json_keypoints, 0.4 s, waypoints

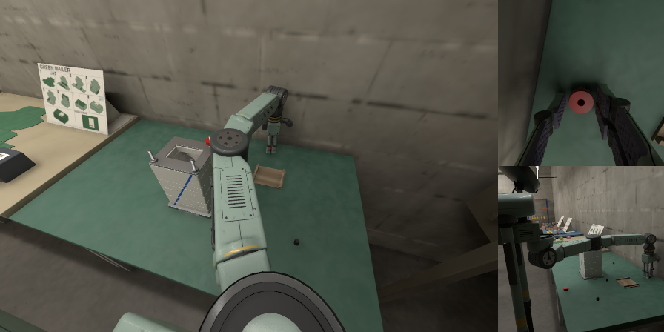R 907 112 24, 1 0 -100, -96 -28 -1, 40. Base. Camera 234 23 571, 67 20 -71, 28 -96 0
{"arm": {"points": [906.0, 112.0, 144.1, 935.8, 120.6, 24.4, 878.6, 103.8, 23.8]}, "base": [0.0, 0.0, 0.000]}

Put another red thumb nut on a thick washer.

{"arm": {"points": [906.0, 112.1, 144.1, 916.8, 115.0, 24.2, 897.6, 109.4, 24.0]}, "base": [0.0, -0.2, 0.000]}
